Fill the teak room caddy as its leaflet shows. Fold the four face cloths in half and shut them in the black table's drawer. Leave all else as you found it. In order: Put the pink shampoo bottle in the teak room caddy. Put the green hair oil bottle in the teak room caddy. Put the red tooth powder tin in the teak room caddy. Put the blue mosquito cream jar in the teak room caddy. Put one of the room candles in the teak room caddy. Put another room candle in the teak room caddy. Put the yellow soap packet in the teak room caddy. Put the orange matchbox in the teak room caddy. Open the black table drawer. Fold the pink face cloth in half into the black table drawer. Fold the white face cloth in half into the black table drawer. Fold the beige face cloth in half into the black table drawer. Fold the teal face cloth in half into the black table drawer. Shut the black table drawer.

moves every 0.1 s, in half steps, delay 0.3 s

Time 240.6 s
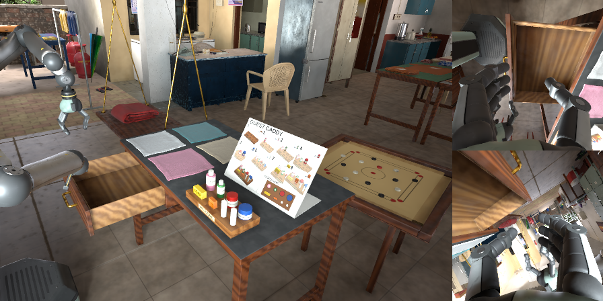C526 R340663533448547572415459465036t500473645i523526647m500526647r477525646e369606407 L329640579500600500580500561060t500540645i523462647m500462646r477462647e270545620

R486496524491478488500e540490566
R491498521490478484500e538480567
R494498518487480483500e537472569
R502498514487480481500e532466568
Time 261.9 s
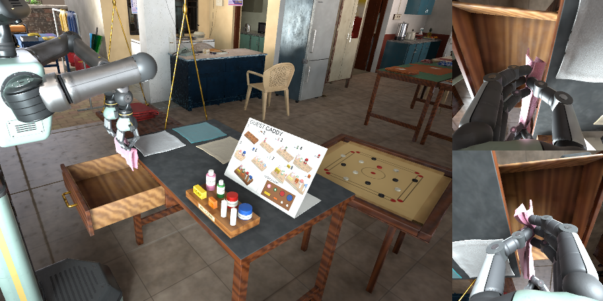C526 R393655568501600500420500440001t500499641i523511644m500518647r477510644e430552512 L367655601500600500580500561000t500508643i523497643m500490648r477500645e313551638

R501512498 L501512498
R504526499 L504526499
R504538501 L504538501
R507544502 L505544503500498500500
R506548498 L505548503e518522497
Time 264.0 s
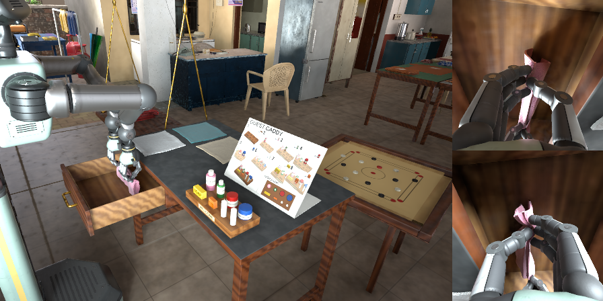C526 R389698565500600500421499439001t500499641i523511644m500518647r477510644e426581519 L365698598500600500579500561000t500508643i523497643m500490648r477500645e322579636

R468528471 L466526474
R468528471 L466526474
R468528471 L464526472501500502500
R468528471 L464528474e488536495
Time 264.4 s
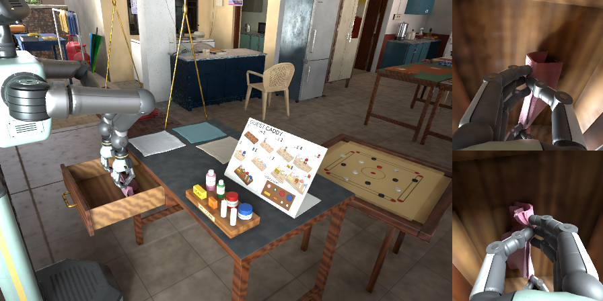C526 R383704561500600500421500439001t500499641i523510644m500518647r477510644e425585519 L358704593500600500579500561000t500508643i523497643m500490648r477500645e320585636

R468530473 L467530476e478544495
R468530473 L467530476e480540495
R470530473 L469528475
R473526474e490534494 L471526477
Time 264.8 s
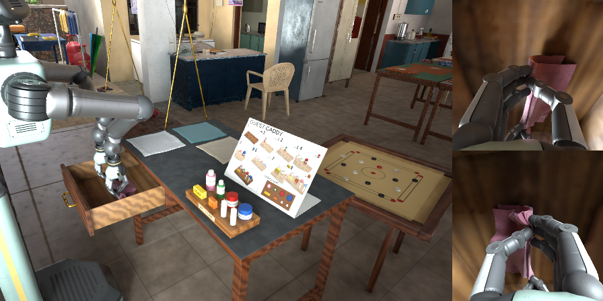C526 R376711555499600500420499439001t500499641i523510644m500518647r477510644e423591519 L351711587499600500579500561000t500508643i523497643m500490648r477500645e318591636

R475522476e494540485 L472522478
R480516480e496532486 L477516483
R486512485 L484510486
R491506490 L490504492
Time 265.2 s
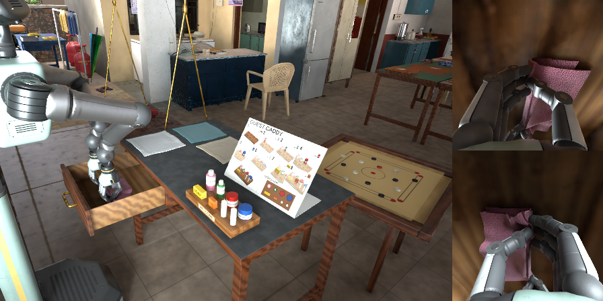C526 R369717550499600500420499439001t500499641i523510644m500518647r477510644e420600518 L344717582499600500579500561000t500508643i523497643m500490648r477500645e314599634

hold
R499500496500498500500
hold
R501498498
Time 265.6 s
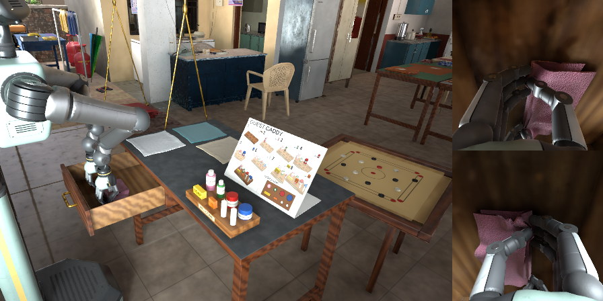C526 R367719548499600500420500440001t500499641i523510644m500518647r477510644e419603518 L342719580500600500579500561000t500508643i523497643m500490648r477501645e314601634

Rt500511494 Lt500485492r500506497
R499500496t500502498i500502501m500491497r500501500 L498498499t500493496i500494501m500508496r500498499
R497500495t500485503i500511502m500502499r500511502 L495498497t500509501i500483504m500493499r500483502
R494498493t500473504i500517503m500509500r500517503 L493498496t500521502i500477503m500485499r500475502
R494498493t500471504i500515502m500511500r500516502 L492498494t500523502i500481502m500482499r500477501
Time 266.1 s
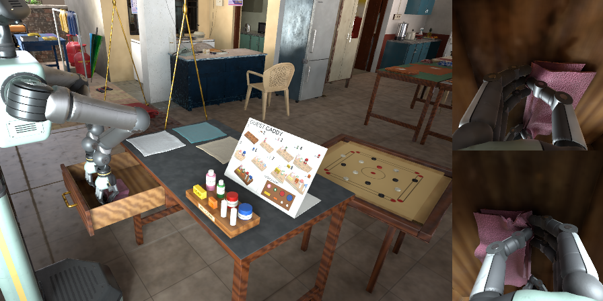C526 R367719548499600500421500439001t500499641i523510644m500518647r477510644e419603518 L342719580500600500579500561000t500508643i523497643m500490648r477500645e314601634

R492498494t500475502i500509501r500509501 L494496491t500516502m500487500r500484501
R492498494t500482500m500504500 L494496493m500494500r500492500e487508499
R492498494t500487499 L494498493r500497500e482512501
R494498493501502498500 L492498494t500501500e484512500
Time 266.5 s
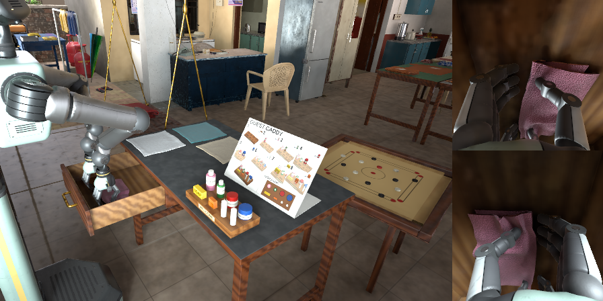C526 R366719547500600500421499439032t500476645i523526647m500526647r477526647e419603518 L340719580499600500579500561032t500525644i523475646m500475647r477477646e313601634

R494498493t500501500 L494498493
R494498493500500500500t500507501 L494498493
R497498495t500508501
R497498495t500506500 L497498495
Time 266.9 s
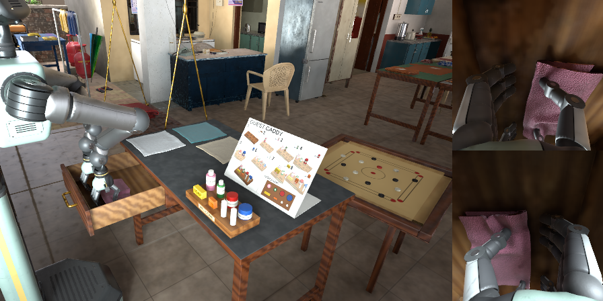C526 R364719546500600500420501440049t500462644i523528647m500528647r477528647e419604518 L339719578500600500579500561040t500530645i523472646m500472647r477472646e310604634

Rt500504500
hold
hold
hold
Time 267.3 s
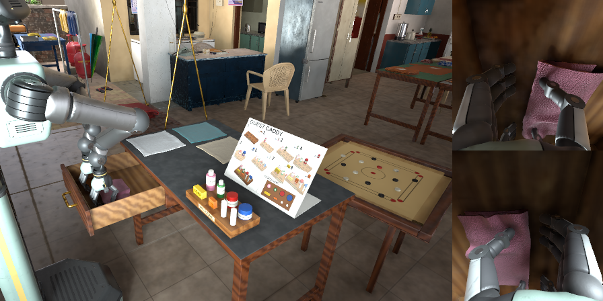C526 R363719545500600500421500439042t500469645i523528647m500528647r477528647e419604518 L338719578500600500579500561040t500530645i523472646m500472647r477472646e310604634

hold
hold
R501500498 L503498497
L506498498
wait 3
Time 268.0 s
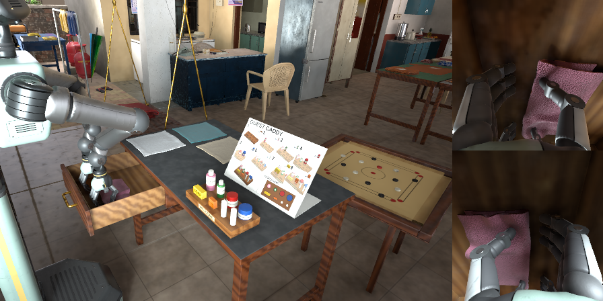C526 R364719545500600500421500439040t500470645i523528647m500528647r477528647e419604518 L339719578500600500579500561040t500530645i523472646m500472647r477472646e310604634

R500478500t500498500i500503500m500502500r500503500 L499478498t500503500i500497500m500497500r500497500
R503454503 L500454500
R506434507t500498500i500502500 L503434503501500498500t500502500i500498500m500498500r500498500
R508422508 L508422506
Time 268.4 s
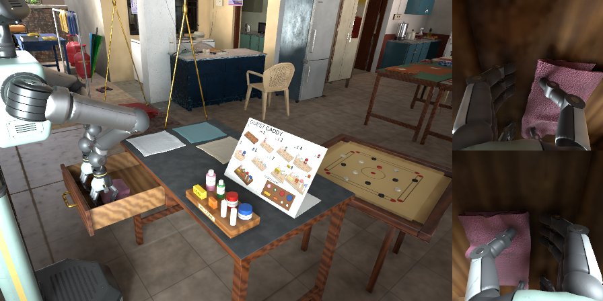C526 R364718545500600500421500439040t500470645i523528647m500528647r477528647e419604518 L339718578499600500579500561040t500530645i523472646m500472647r477472646e310604634

R513416511 L513416509
R518418514 L518420512e512444513
R523418517 L525420516
R525422518e518436497 L527422518
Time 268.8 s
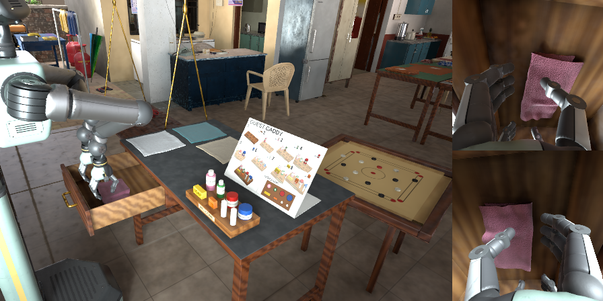C526 R365703547500600500421500439044t500469645i523530647m500530647r477531647e422596518 L340703579501600500579499561044t500532645i523470646m500470647r477470646e309597637

R530424519 L530424519
R530426521 L530424521
R531430523 L533428522
R536430526e510432491 L538432525e505438505
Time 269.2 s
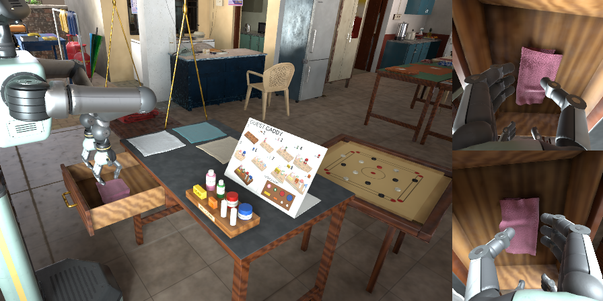C526 R371686551500600500421500439044t500468645i523530647m500530647r477531647e427583518 L346686583501600501579499561044t500532645i523470646m500470647r477470646e310585639

R536436528e506422492 L538438525e511430501
R534444526e504438491 L535444524e504444501
R528458520 L525458518e498466501
R520472511500502500500 L520472513
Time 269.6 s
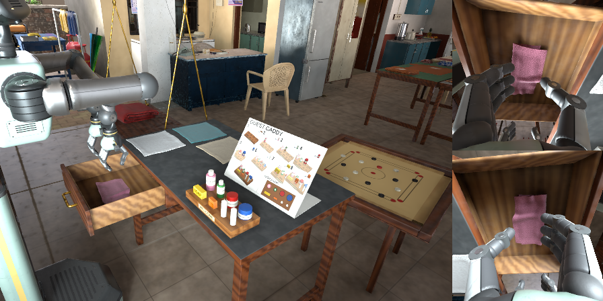C526 R378671557500600500421500439044t500468645i523530647m500530647r477531647e430569516 L353671589501600501579499561044t500532645i523470646m500470647r477470646e311573641

R510484506 L512484505
L504494499500500500500
hold
hold
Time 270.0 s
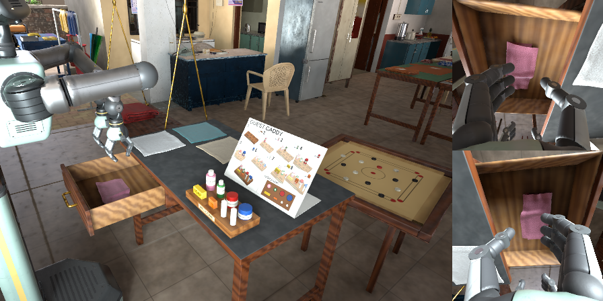C526 R384663561500600500421500439044t500468645i523530647m500530647r477531647e430560514 L359663593500600501579499561044t500532645i523470646m500470647r477470646e311564641

hold
R496518493 L497518495
R491538488 L496538491
R486556485 L495556487
R485566483 L494566485
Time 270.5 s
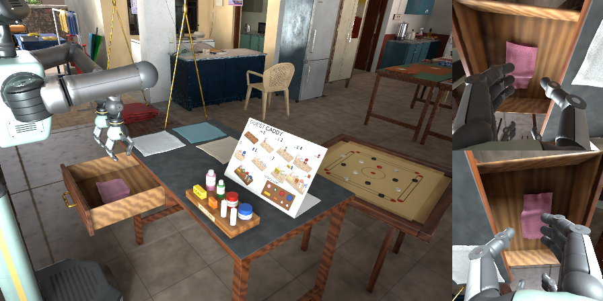C526 R384664561500600500421500439044t500468645i523530647m500530647r477531647e430560514 L359664593500600500579500561044t500532645i523470646m500470647r477470646e311564640

R485572481502498499500 L492570486
R485572483 L493570487e511544495
R486572485 L493570487500500500500e513542493
R486572485 L493572487e512546491
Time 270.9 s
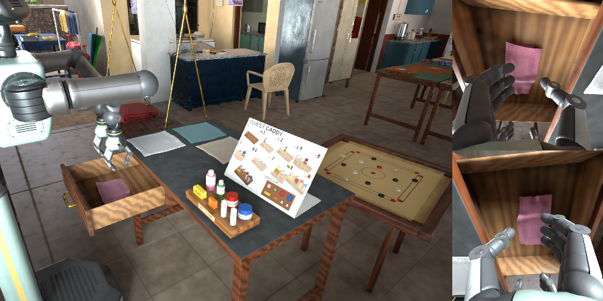C526 R381676558500600500421500439044t500468645i523530647m500530647r477531647e430567515 L358677591500600500579500561044t500532645i523470646m500470647r477470646e314571640

R488572485 L495572489e512548489
R490572484 L495570489e508546490
R490572486 L495570489e507546488
R491570488 L495570489e511544485
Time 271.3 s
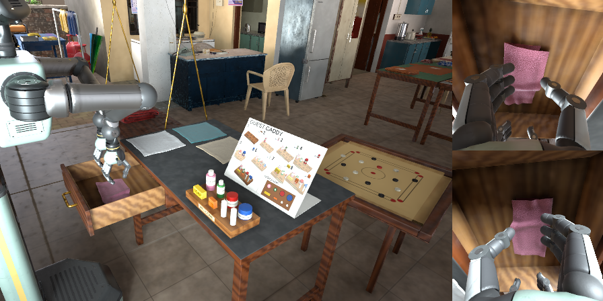C526 R378692555500600500421500439044t500468645i523530647m500530647r477531647e428579517 L356693589500600500579500561044t500532645i523470646m500470647r477470646e317581638

R491568490 L496566491500500500500e507542486
R494560491500498500500 L498558492
R496546493 L498544494
R497532495 L499530496
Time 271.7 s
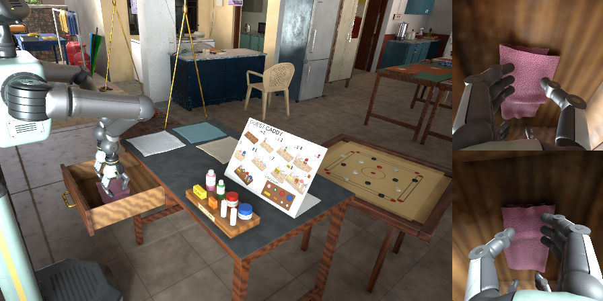C526 R376708553500600500421500439044t500468645i523530647m500530647r477531647e425590518 L355708587500600500579500561044t500532645i523470646m500470647r477470646e319591635

R499514496 L499514498
L499504498
hold
hold
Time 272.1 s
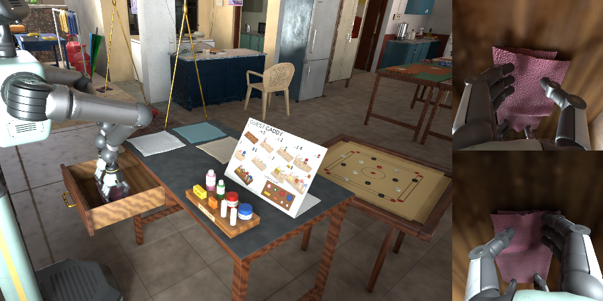C526 R375718552500600500421500438044t500468645i523530647m500530647r477531647e422598518 L355718586500600500579500561044t500532645i523470646m500470647r477470646e320598633

hold
R499500498
hold
L499500498
hold
R499500498
hold
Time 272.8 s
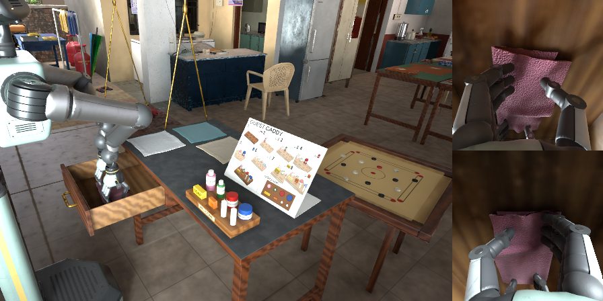C526 R375718552500600500421500439044t500468645i523530647m500530647r477531647e422598517 L355718586500600500579500561044t500532645i523470646m500470647r477470646e319598633

R499500498 L499500498
hold
R499500498 L499500498
hold
R499500498
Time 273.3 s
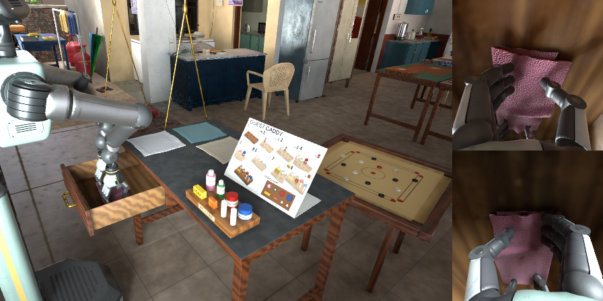C526 R375718552500600500421500439044t500468645i523530647m500530647r477531647e422598517 L355718586500600500579500561044t500532645i523470646m500470647r477470646e319599632

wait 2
L499500498
R499500498 L499502498
R499504498 L499504498
R499506498 L499504498
R499504498 L499506498
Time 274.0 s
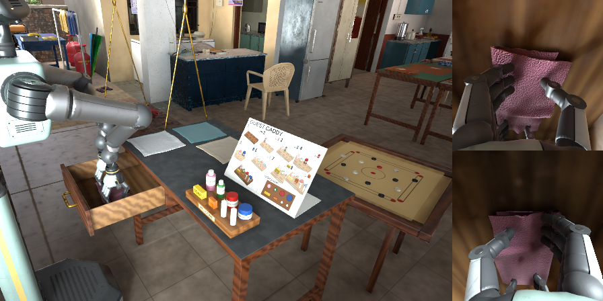C526 R375718552500600500421500439044t500468645i523530647m500530647r477531647e421599517 L355718586500600500579500561044t500532645i523470646m500470647r477470646e319599632

R499498498m500501500 L499498498
L499494498
Rt500499500r500500499
hold
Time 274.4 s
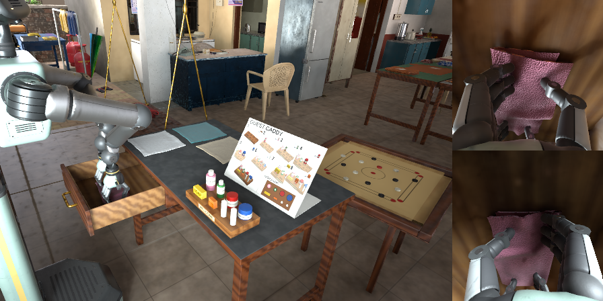C526 R375719552500600500421500439044t500468645i523530647m500530647r477531647e421599517 L355720586500600500579500561044t500532645i523470646m500470646r477470646e320599632

hold
Rm500501499
hold
R499500496 L493500498
R497500495m500501500r500500501 L489500497
R497498495m500500501 L486500495
R497498495 L489500497
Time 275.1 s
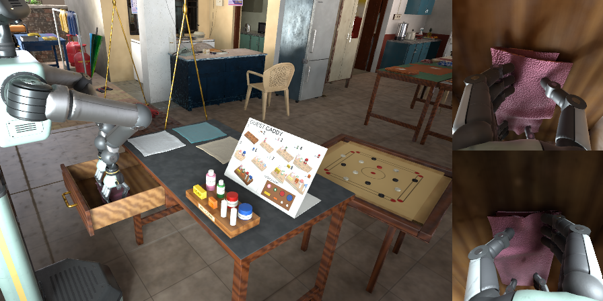C526 R375719552500600500421500439045t500468645i523530647m500530646r477531646e421599517 L355719586500600500579500561044t500532645i523470646m500470646r477470646e319599632

R497500495 L487500497
R496500493i500501500 L487498497
R496500493 L487498497
L487500497
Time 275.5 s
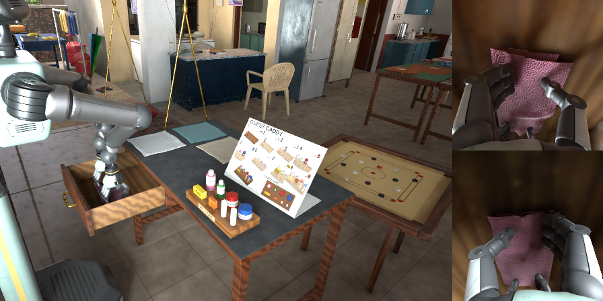C526 R374719551500600500421500439045t500467645i523530647m500530647r477530647e421599517 L353719585500600500579500561044t500532645i523470646m500470646r477470646e318600633

R497500495 L487500497m500499500
R497500495 L489500497
Rm500501500
Rt500501500 Li500500501
